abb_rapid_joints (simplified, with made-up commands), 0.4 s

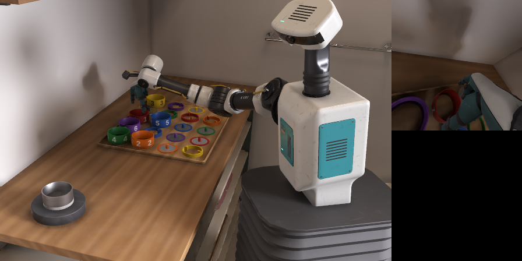R joints 35 63 66 28 -79 47, 433 -757 877, 0 0 -100, 34 -94 0, 68, tips 15 -10 124, 15 103 124, 6 43 74, -10 40 66, -22 39 60. Torso joints 227. Base. Camera 556 929 1543, -20 -89 -42, -98 20 4
MoveAbsJ [34.8,63.3,66.1,28.2,-78.6,47.4], v10, fine, tool0;
g_MoveTo 68.3;
Set_thumb [15.3,-10.0,123.6];
Set_index [14.8,103.3,124.3];
Set_middle [6.2,43.4,74.2];
Set_ring [-9.8,40.1,66.0];
Set_little [-21.7,39.3,59.5];
Set_torso [226.6];
Set_base [0.0,0.0,0.0];

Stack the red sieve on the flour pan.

MoveAbsJ [34.8,63.0,65.9,27.9,-78.4,47.5], v10, fine, tool0;
g_MoveTo 68.2;
Set_thumb [15.4,-9.9,123.6];
Set_index [14.8,104.0,124.1];
Set_middle [6.3,43.4,74.3];
Set_ring [-9.8,40.1,66.1];
Set_little [-21.6,39.3,59.6];
Set_base [-0.2,-0.2,0.0];
